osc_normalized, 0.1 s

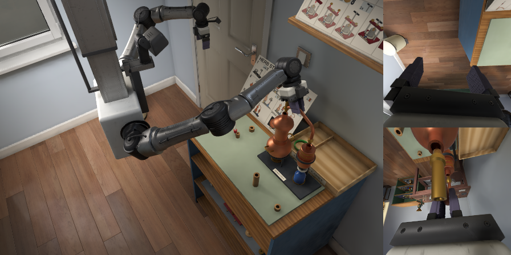R 670 -385 1251, 11 -49 -87, 97 22 0, 12. L 516 325 1190, 0 0 -100, 0 -100 0, 94. Base. Camera 78 -1116 2115, 15 67 -73, 95 -30 -8

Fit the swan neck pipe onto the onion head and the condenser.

[-0.005, -0.004, -0.012, 0.000, 0.000, 0.000, 0.99, 0.000, 0.000, 0.000, 0.000, 0.000, 0.000, -1.00, 0.000, 0.000, 0.000]
